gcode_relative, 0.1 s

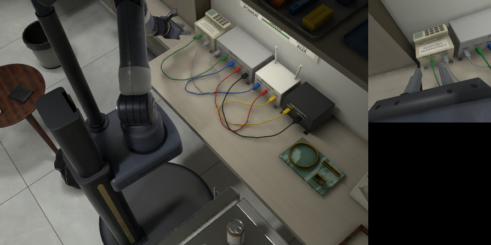R 473 371 135, 78 8 -62, 10 -99 -1, 41. Camera -165 -816 1418, 24 51 -83, 84 -54 -9

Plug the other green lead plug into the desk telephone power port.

G91 G1 X-9.9 Y-0.7 Z7.5 A0.0 B0.0 C0.0 S69.6
